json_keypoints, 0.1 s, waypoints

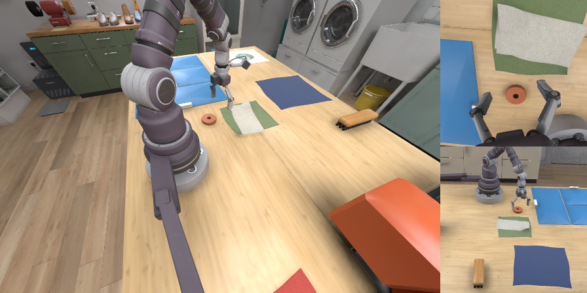R 198 178 70, 1 4 -100, 33 -94 -4, 82. Camera 27 -268 382, 22 60 -77, 94 -35 0
{"arm": {"points": [197.5, 173.4, 189.7, 181.6, 226.6, 71.7, 215.1, 130.1, 67.9]}}

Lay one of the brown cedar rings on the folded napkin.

{"arm": {"points": [147.5, 166.9, 171.2, 123.4, 212.4, 51.4, 171.3, 122.1, 51.1]}}
